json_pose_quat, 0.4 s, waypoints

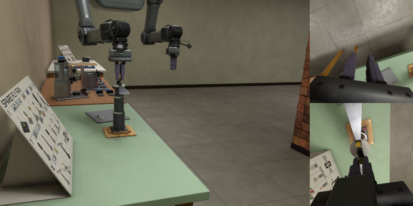R 519 -180 265, 0 0 -100, 18 98 0, 11. L 264 257 274, -1 0 -100, 74 -67 0, 27. Base. Camera 1653 -607 438, -86 46 -23, 47 88 3
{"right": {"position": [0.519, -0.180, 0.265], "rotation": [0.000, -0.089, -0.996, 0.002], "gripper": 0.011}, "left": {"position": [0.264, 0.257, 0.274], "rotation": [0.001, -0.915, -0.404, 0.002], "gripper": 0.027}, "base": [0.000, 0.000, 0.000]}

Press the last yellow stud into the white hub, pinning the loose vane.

{"right": {"position": [0.517, -0.181, 0.248], "rotation": [0.004, -0.085, -0.996, -0.001], "gripper": 0.000}}
